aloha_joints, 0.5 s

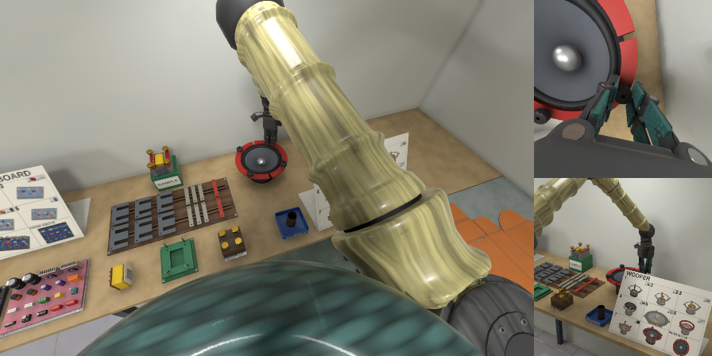R joints 112 -10 -22 80 39 -40 90, 858 -299 132, 0 0 -100, 85 -52 0, 23. Torso joints 785. Base. Head -19 52. Camera 122 -25 847, 58 -20 -79, -33 -94 0
[1.949, -0.168, -0.380, 1.398, 0.677, -0.695, 1.578, 0.21, 0.785, 0.000, 0.000, 0.000, -0.334, 0.908]

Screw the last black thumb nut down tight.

[1.992, -0.029, -0.192, 1.398, 0.325, -0.620, 0.762, 0.33, 0.785, 0.000, 0.000, 0.000, -0.334, 0.908]
